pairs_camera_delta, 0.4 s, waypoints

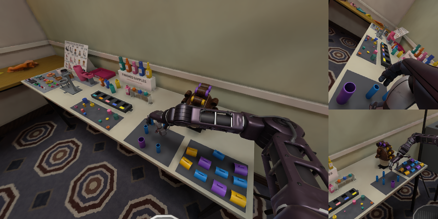R -53 81 548, -26 67 69, -66 -65 39, 38, tips 13 14 104, 20 64 105, 5 65 105, -8 34 56, -18 33 50. Base. Head 0 42. Camera 1338, 0 -74 -67

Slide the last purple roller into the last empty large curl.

position x=-63 y=+46 z=+28 rotation rx=-3.4 ry=+9.0 rz=-11.9 grip=+1 thumb thumb_x=+0 thumb_y=+0 thumb_z=+0 index index_x=+0 index_y=+0 index_z=+0 middle middle_x=+0 middle_y=+0 middle_z=+0 ring ring_x=+0 ring_y=+0 ring_z=+0 little little_x=+0 little_y=+0 little_z=+0 | base forward=+0 left=+0 turn_left=+0.0
